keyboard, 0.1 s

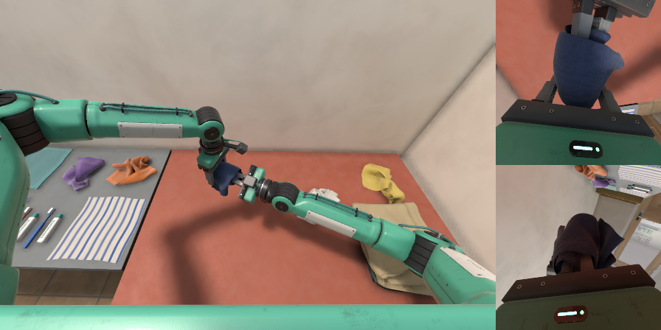R -73 514 417, -90 -1 43, -39 41 -82, 8. L -104 525 430, -1 100 1, -42 1 -91, 68. Base. Head 0 48. Camera 1571, 0 75 67, 100 0 0

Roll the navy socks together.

L> x10
